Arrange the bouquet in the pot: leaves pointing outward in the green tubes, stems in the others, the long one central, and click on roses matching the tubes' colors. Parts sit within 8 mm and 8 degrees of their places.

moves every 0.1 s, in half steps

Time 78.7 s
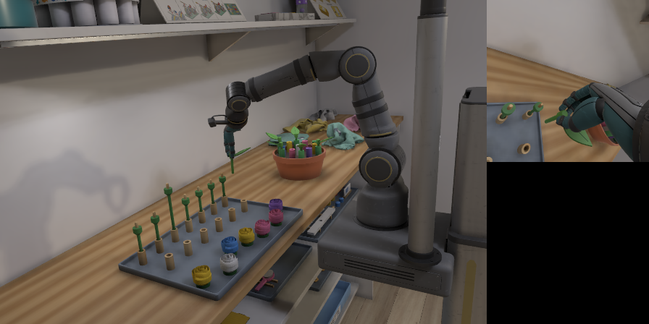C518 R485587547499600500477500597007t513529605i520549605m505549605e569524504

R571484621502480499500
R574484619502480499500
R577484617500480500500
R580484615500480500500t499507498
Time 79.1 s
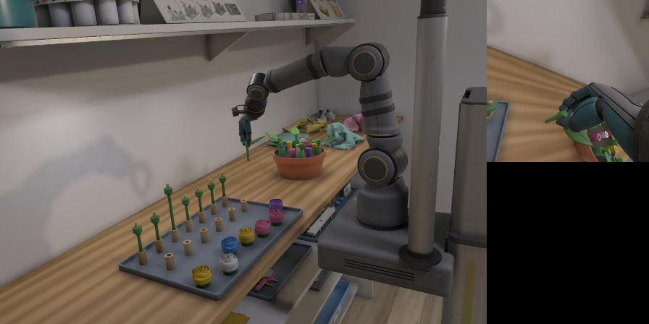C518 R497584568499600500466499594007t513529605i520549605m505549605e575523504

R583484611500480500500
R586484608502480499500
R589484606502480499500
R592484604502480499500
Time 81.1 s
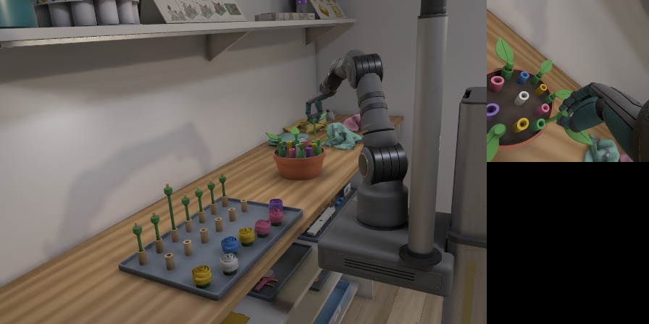C518 R561584627499600500430499571007t512529604i520549605m505549605e581532533

R497512500
R497508500t501506498i499496499
R499506498
R500504500
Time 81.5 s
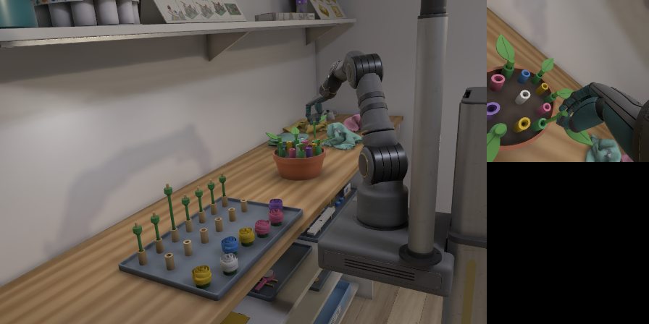C518 R561586627499600500430499571007t512529604i520549605m505549605e581532533

R500504500
hold
hold
R498500501
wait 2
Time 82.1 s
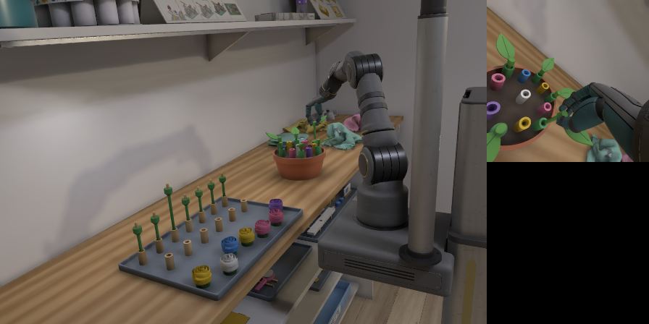C518 R561586627499600500430499571007t513529604i520549605m505549605e581532533

hold
hold
R497500500
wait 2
R499502498502494499500
R500504497503490500500
R500508497
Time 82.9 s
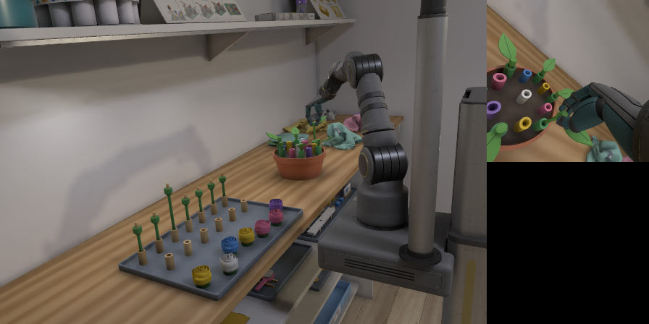C518 R561587627500600501428499569007t513529604i520549605m505549605e581532533

R500512500501494502500
R498514501
R498516501
R500514500
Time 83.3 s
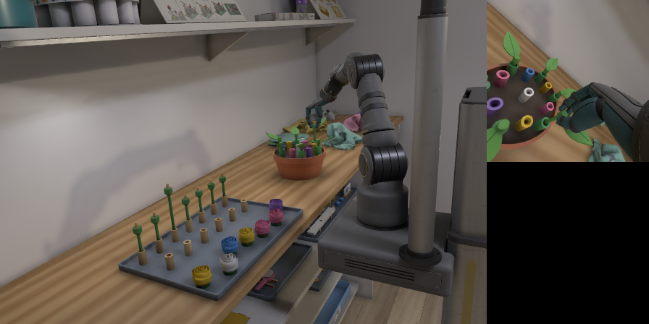C518 R561589627499600502426498568007t513529604i520549605m505549605e582532533

R500512500
hold
hold
hold
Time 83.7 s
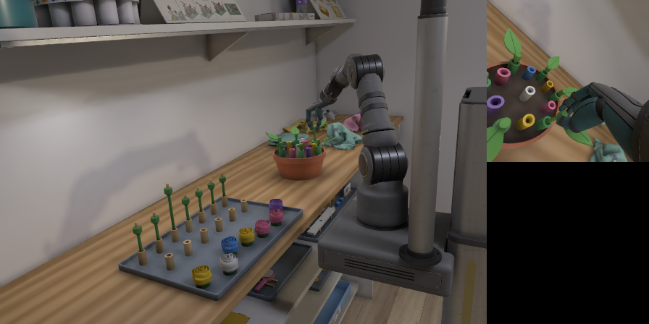C518 R561590627499600502426498568007t513529604i520549605m505549605e582532534

R500508500500504500500t501508497i499496498
R500518500500506500500t501512496i498494497m500495497
R498528501
R497534500i499494498
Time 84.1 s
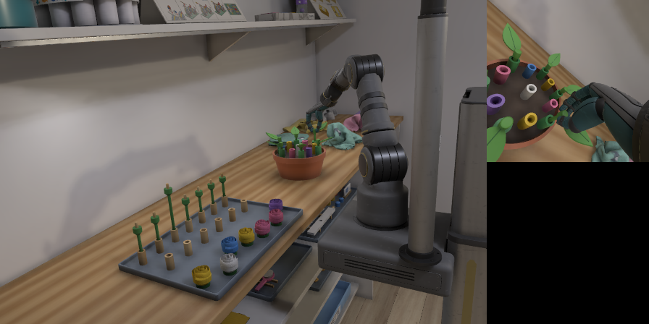C518 R561594627499600502428498569007t513529604i519549605m506549605e582532534

R498532501
R500526500t501509498i499496499m500496499
R500518500t500503499i499499499m500499499
R500512500t500499500i499500500m500501500
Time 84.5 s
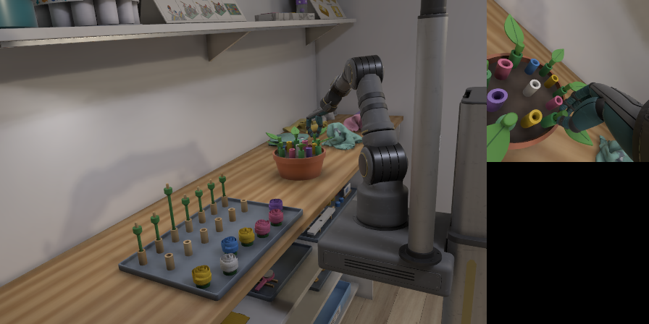C518 R561598627499600502428498569008t512529604i520550605m506549605e582533534

Rt500498500i500501500
R498500501t500498500i500502500m500502500
R497482500t500498500i500502500m500503500
R497464500t500495500i500505500m500506500
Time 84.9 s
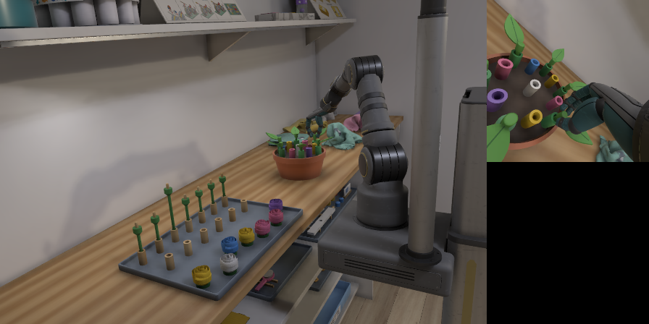C518 R561598627499600502428498569012t512527604i520551605m506551605e582533534

R489452495i500505500
R477450492t500498500i500502500m500502500
R445458477t500494500i500506500m500506500
R417468465499498498500
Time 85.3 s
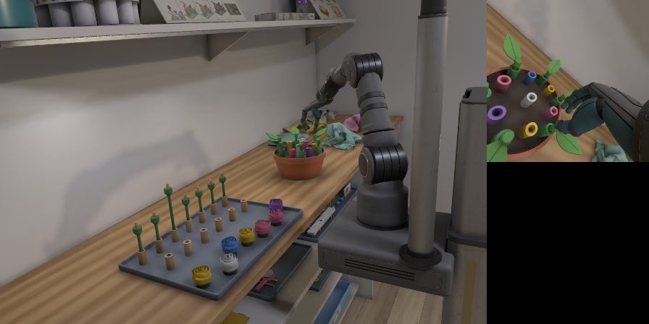C518 R555589625499600502428498569025t512521604i520558605m506558605e580531532

R392480451
R381490442
R376496435500498500500
R377498430500496500500
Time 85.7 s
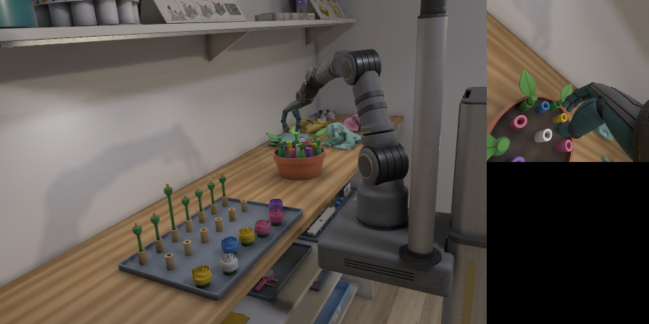C518 R535588615500600501427499569030t512518604i520561605m506561605e576528525

R381498425
R385496420
R389498414500498500500
R392498412499498498500
